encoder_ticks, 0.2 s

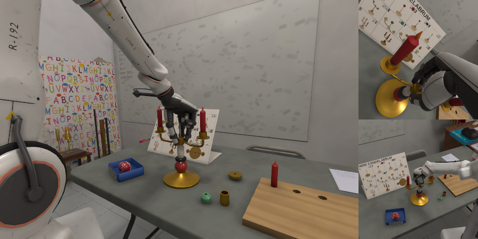R joints -35 4 117 -42 33 31, 545 280 178, 3 -11 -99, 95 31 -1, 26, tips 22 39 177, 34 86 178, 8 87 178, -14 61 79, -31 60 72. Torso joints 419. Base. Camera 127 -311 378, 57 81 -16, 81 -58 -3
1653,2090,3384,1574,2425,2404,26,22,39,177,34,86,178,8,87,178,-14,61,79,-31,60,72,419,0,0,2048

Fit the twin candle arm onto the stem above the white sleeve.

1653,2081,3374,1586,2446,2381,38,22,32,177,34,97,178,8,97,178,-14,60,81,-30,58,75,419,0,0,2048
